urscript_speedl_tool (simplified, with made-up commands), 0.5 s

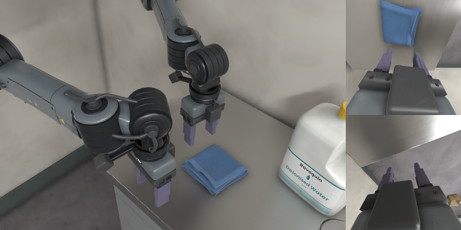R -33 569 391, 0 100 0, 60 0 -80, 58. L 78 585 564, 0 100 0, -81 0 -59, 58. Base. Camera 1521, 1 68 73, 100 -2 0

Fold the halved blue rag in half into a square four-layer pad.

right: speedl(in_tool([0.000, 0.000, 0.000, 0.00, 0.00, 0.00]), a=5)
right: rq_move(98)
left: speedl(in_tool([-0.004, 0.009, -0.025, 0.00, 0.00, 0.00]), a=5)
left: rq_move(97)
set_base([0.000, 0.000, 0.000])
